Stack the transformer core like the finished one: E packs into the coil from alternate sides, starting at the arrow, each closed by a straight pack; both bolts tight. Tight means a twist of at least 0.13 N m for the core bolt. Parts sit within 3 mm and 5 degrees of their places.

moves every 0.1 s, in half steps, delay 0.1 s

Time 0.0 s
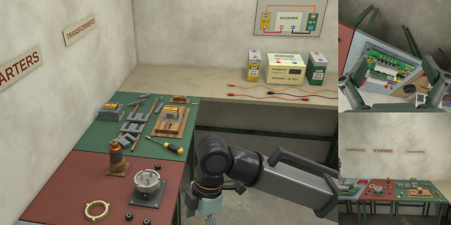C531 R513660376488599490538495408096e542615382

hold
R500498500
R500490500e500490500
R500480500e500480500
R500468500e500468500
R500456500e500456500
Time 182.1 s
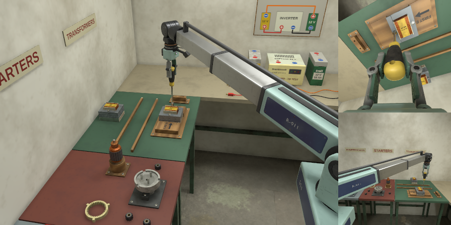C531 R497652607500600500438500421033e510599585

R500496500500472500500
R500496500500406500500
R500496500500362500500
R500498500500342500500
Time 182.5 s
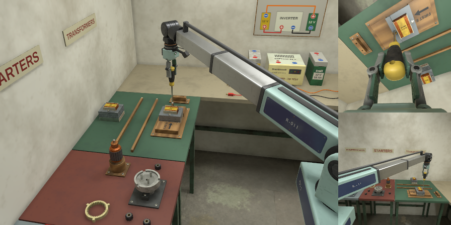C531 R497652607500600500448500415033e509598585

R500500500500334500500
R500500500500330500500
R500500500500330500500
R500500500500328500500
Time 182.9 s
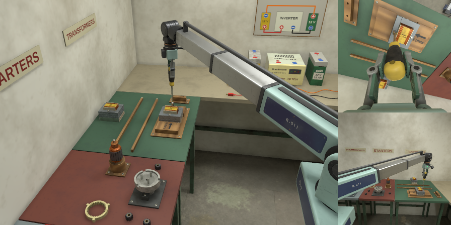C531 R497652607500600500541500409033e509598585

R500500500500328500500
R500500500500328500500
R500500500500330500500
R500500500500330500500
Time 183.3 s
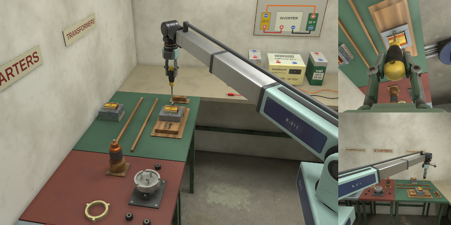C531 R497652607500600500597500475033e509598585

R500500500500330500500
R500500500500328500500
R500500500500328500500
R500498500500328500500
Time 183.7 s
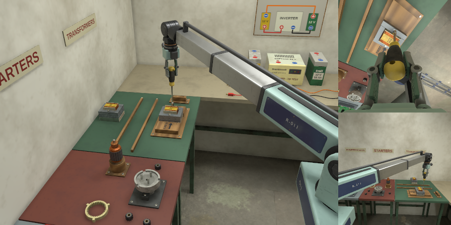C531 R497652607500600500587500550033e509598585

R500498500500328500500
R500498500500330500500
R500500500500330500500
R500500500500330500500
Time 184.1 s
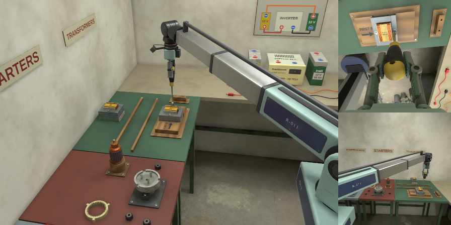C531 R497652607500600500515500599033e509598585

R500500500500328500500
R500500500500328500500
R500500500500328500500
R500500500500328500500
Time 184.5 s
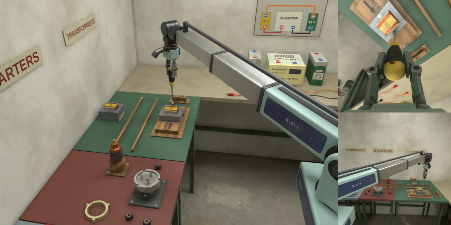C531 R497652607500600500425500566033e509598585

R500500500500328500500
R500500500500338500500
R500500500500378500500
hold
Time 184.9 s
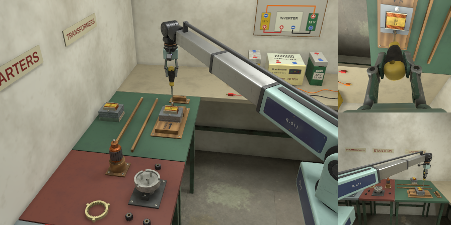C531 R497652607500600500400500495033e509598585

hold
hold
R500498500500496500500
hold
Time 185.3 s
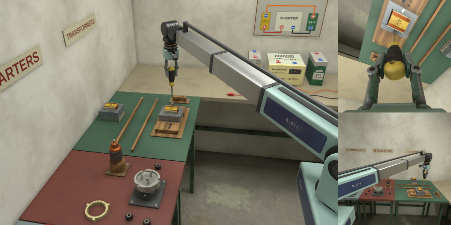C531 R497652607500600500403500474033e509598585

hold
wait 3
R500504498
R500508498
R500510498
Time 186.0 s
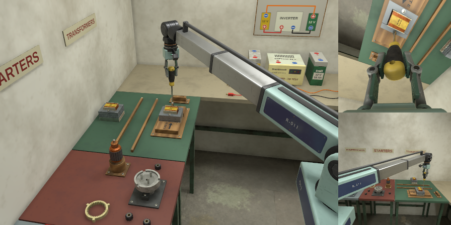C531 R497652607500600500404500473033e509598585

R500508500
hold
hold
R500508502500546500500
R500508500500592500500
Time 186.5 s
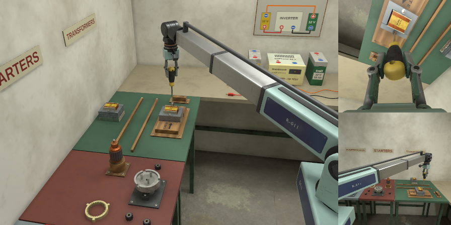C531 R497653607500600500404500473033e509599585

R500510500500634500500
R500510500500652500500
R498510502500658500500
R498510502500660500500
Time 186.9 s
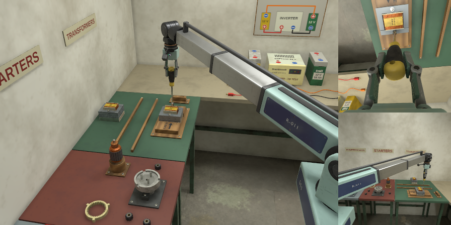C531 R497653607500600500407499536033e509599585

R498510502500662500500
R498510502500662500500
R500510502500662500500
R500510502500662500500
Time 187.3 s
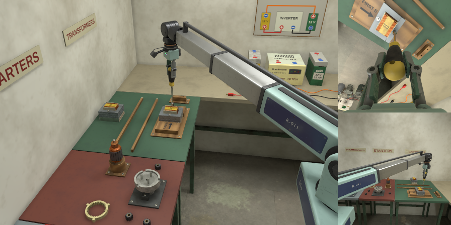C531 R497653607500600500474500597033e509599585

R500510502500662500500
R500510502500662500500
R500510502500662500500
R500510502500662500500
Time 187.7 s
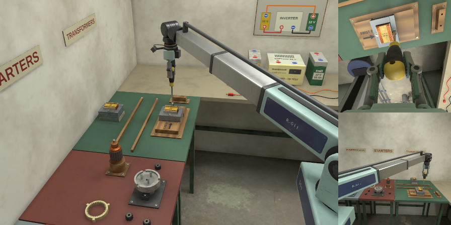C531 R497653607500600500555500584033e509599585

R500510502500662500500
R500508502500662500500
R500508502500662500500
R500510502500662500500
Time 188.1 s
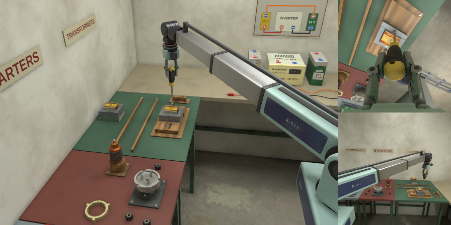C531 R497653607500600500597500525033e509599585

R500510502500662500500
R500510502500662500500
R500510502500662500500
R500508500500662500500
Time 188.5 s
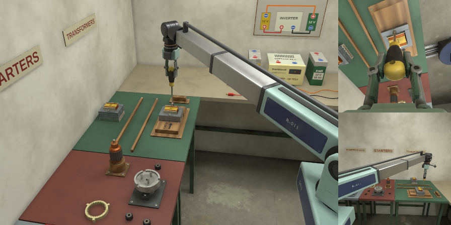C531 R497653607500600500584500445033e509599585

R500508500500662500500
R500508500500662498500
R500510500500662500500
R500510500500662500500
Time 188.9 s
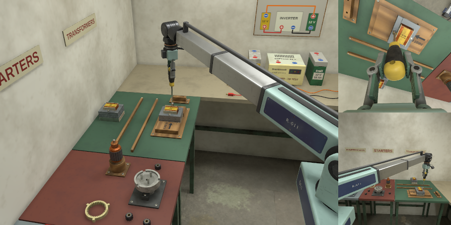C531 R497653607500600500515500401033e509599585

R500508500500660500500
R500508502500652500500
R500502502498610500500
R500494502500552500500
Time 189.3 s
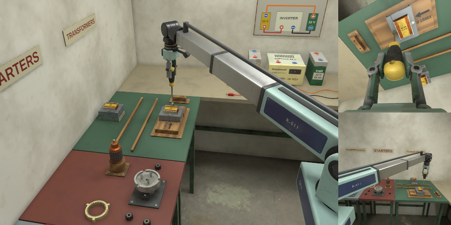C531 R497653607500600500438500421033e510599585

R500494500500474500500
R500494500500412500500
R500494500500370500500
R500498500500350500500
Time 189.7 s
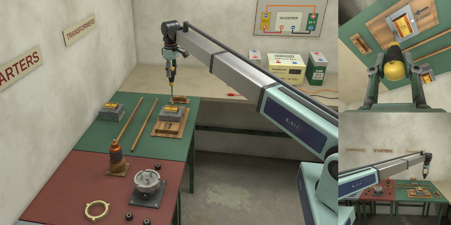C531 R497652607500600500446500416033e510598585

R500500500500342500500
R500500500500340500500
R500500500500338500500
R500500500500338500500
